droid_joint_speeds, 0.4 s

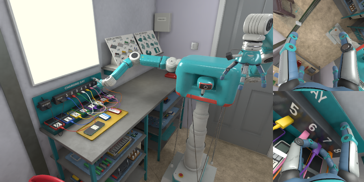R joints 50 93 -81 75 -144 68 24, 365 -850 160, 0 -91 -42, -100 0 -1, 11, tips 0 -11 112, 75 0 122, 0 12 111, -75 0 122. L joints 127 36 -104 31 -52 113 -69, 538 221 487, 0 -1 -100, 0 -100 1, 126, tips 0 73 123, 73 0 123, 0 -73 123, -73 0 123. Torso joints 514. Base. Camera 1292 213 741, -75 -50 -42, -55 83 -2

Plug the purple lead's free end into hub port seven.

[-0.02, 0.05, 0.00, 0.10, -0.05, -0.03, 0.02, 1.00, 0.000, 0.000, 0.000, 0.000, 0.000, 0.000, 0.000, 0.000, 0.000, 0.000, 0.000, 0.000, 0.00, 0.01, 0.00, 0.00, 0.00, 0.00, 0.00, 0.00, 0.000, 0.000, 0.000, 0.000, 0.000, 0.000, 0.000, 0.000, 0.000, 0.000, 0.000, 0.000, 0.000, 0.000, 0.000, 0.000]
